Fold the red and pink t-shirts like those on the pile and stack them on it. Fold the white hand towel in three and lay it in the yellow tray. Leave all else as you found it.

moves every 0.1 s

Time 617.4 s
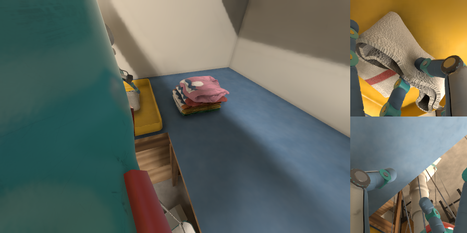C543 R581498189500600500405500470044t500471623i592500612m500529623r404500608e594466121 L439568357495599513530514406004t500519621i577500622m500502623r417500619e416448348 E559543

L504517487
L504517487
L503517488
L503517488
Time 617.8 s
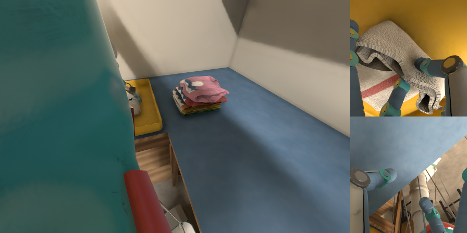C543 R581498189500600500405500470044t500471623i592500612m500529623r404500608e594466121 L441576352495599513530514406004t500519621i577500622m500502623r417500619e417457351 E559543

L503515490
L502509494
hold
hold
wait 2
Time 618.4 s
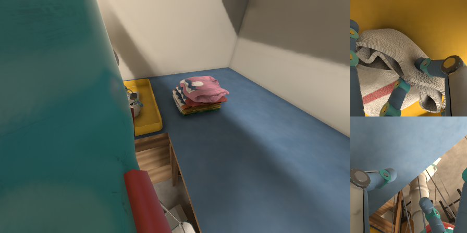C543 R581498189500600500405500470044t500471623i592500612m500529623r404500608e594466121 L442580349495599513530514406004t500519621i577500622m500502623r417500619e417462352 E559543

hold
L500503495502500500500
L501508490504500500500
L502510489504501500500
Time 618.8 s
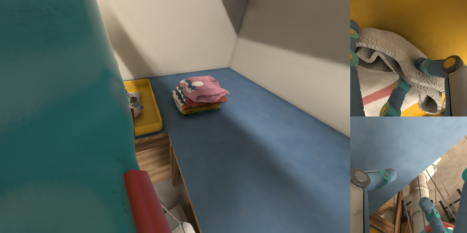C543 R581498189500600500405500470044t500471623i592500612m500529623r404500608e594466121 L442583346495599516530517406004t500519621i577500622m500502623r417500619e417465352 E559543

L501509490503500500500
L501508492503500500500
L501507492503500500500
L501507493503500501500e497516498
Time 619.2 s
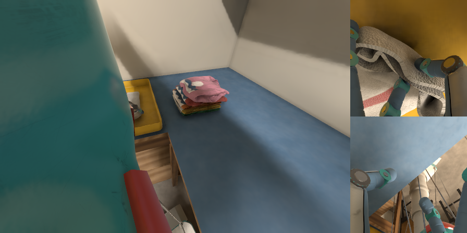C543 R581498189500600500405500470044t500471623i592500612m500529623r404500608e594466121 L443587343495598520530521407004t500519621i577500622m500502623r417500619e417471353 E559543

L501507494e492516495
L500507494502500501500e489517493
L499506495e487516491
L499503497501500500500e492510494
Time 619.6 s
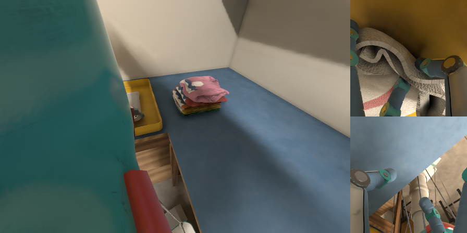C543 R581498189500600500405500470044t500471623i592500612m500529623r404500608e594466122 L443589341493597523529524407004t500519621i577500622m500502623r417500619e413478350 E559543

Le497505497
hold
L499501500
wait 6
Lt500479487i501500499m500530470r497500498
L499502500500500501500t500490495i508500495m500510488r493500495
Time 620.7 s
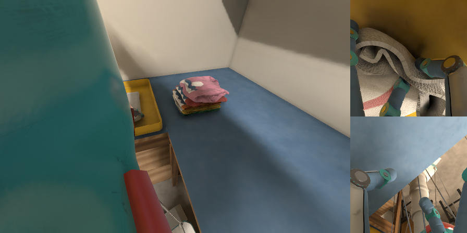C543 R581498189500600500405500470044t500471623i592500612m500529623r404500608e594466122 L443589341493597523529524407004t500519621i577500621m500501623r416500618e412478349 E559543

Lt500506500i514500491m500480500r489500491
Lt500513502i515500491m500470501
L500501500t500515503i511500492m500466501r492500494
Li508500494m500470499
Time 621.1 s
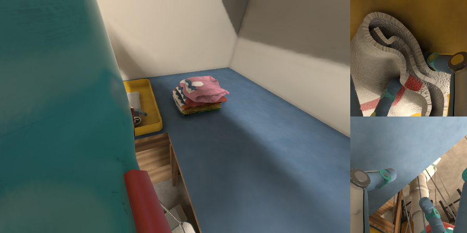C543 R581498189500600500405500470044t500471623i592500612m500529623r404500608e594466121 L443590341493597523529524407044t500531623i592500612m500474623r408500612e412479349 E559543

L500496499t500503501m500478498r494500495
L500492499499500500500m500493499
L500488499t500497499m500502500
L500484500498500499500t500487496i498500501m500520497r501500501
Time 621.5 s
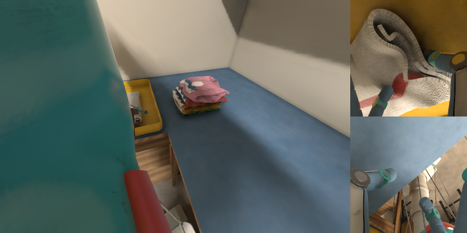C543 R581498189500600500405500470044t500471623i592500612m500529623r404500608e594466121 L443587341493597522529523407054t500531623i596500609m500463621r404500609e412476349 E559543

L500482499t500478490i496500503m500533489r504500503
L499481500498500500500t500475487i495500504m500537483r507500505
L500480501497500499500t500511503i502500498m500492504r498500498
L501479503495500498500
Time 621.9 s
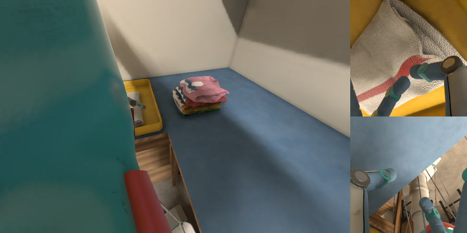C543 R581498189500600500405500470044t500471623i592500612m500529623r404500608e594466121 L443579341494598518530519406017t500517618i593500611m500487616r407500611e413467350 E559543

L502479504494500498500i504500497r495500496
L503478506494500498500
L503477507494500498500t500502500m500495501
L504476508494500499500
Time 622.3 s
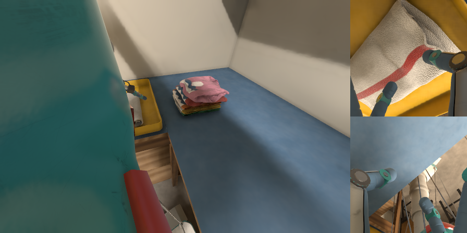C543 R581498189500600500405500470044t500471623i592500612m500529623r404500608e594466121 L445570343497600509530510405049t500531623i597500608m500469623r404500608e415454349 E559543

L506476509495500499500t500501500
L507477510497500499500
L507477511498500499500
L508476512498500499500
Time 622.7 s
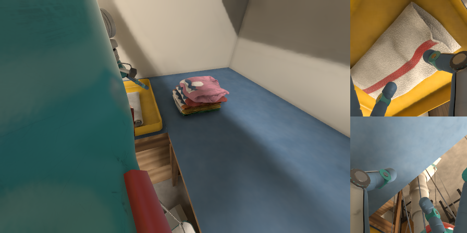C543 R581498189500600500405500470044t500471623i592500612m500529623r404500608e594466121 L448560348498600505530505405050t500532623i596500608m500469623r404500608e417443347 E559543

L510476514497500499500
L512476515497500499500
L513475517498500499500
L513476516498500500500
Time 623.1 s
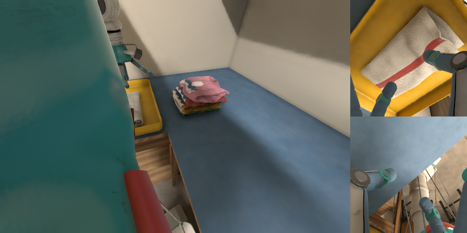C543 R581498189500600500405500470044t500471623i592500612m500529623r404500608e594466121 L453550354500600501530502405050t500532623i596500608m500469623r404500608e419435344 E559543

L508485510498500500500
L502494503
hold
hold
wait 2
